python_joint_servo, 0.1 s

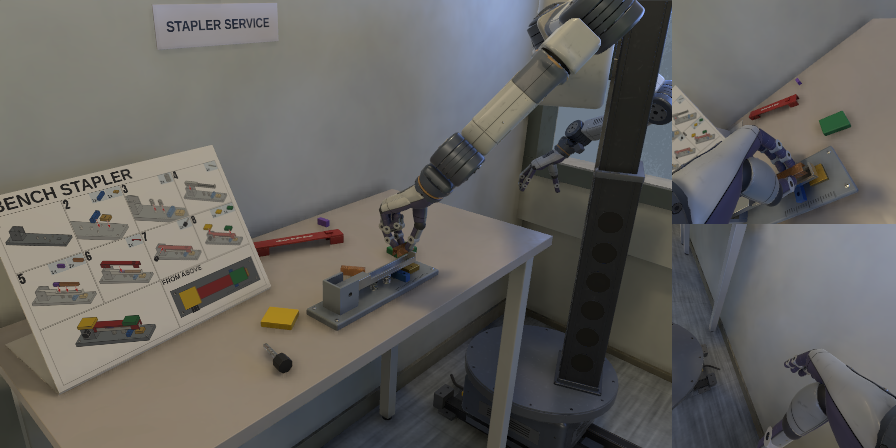R joints -56 -2 39 110 75 -50 -79, 101 -380 710, 0 0 -100, 97 26 0, 96, tips 15 -12 123, 21 106 124, 4 106 125, -13 107 122, -28 104 102. L joints 57 111 -107 91 -9 28 81, 268 632 884, 3 -1 -100, -97 24 -3, 9, tips 15 -32 124, 24 -55 126, 6 -58 125, -10 -43 56, -22 -42 50. Torso joints 758. Base. Camera -40 1607 1339, 39 -84 -38, -91 -42 0
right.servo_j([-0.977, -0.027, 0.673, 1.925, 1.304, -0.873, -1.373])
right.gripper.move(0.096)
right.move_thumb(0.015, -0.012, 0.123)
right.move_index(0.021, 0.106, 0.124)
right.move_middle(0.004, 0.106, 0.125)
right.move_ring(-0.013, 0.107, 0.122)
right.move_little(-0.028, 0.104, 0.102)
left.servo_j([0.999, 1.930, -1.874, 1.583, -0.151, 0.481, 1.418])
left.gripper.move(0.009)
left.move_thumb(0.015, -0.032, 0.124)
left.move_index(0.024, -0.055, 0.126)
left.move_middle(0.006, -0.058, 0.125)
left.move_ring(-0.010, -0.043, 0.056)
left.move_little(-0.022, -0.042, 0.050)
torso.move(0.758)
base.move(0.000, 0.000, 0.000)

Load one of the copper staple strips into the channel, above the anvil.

right.servo_j([-0.977, -0.028, 0.673, 1.926, 1.303, -0.873, -1.373])
left.servo_j([1.001, 1.916, -1.881, 1.565, -0.143, 0.494, 1.420])
left.gripper.move(0.000)
left.move_thumb(0.018, -0.042, 0.122)
left.move_index(0.022, -0.048, 0.123)
left.move_middle(0.006, -0.056, 0.125)
left.move_little(-0.021, -0.041, 0.051)
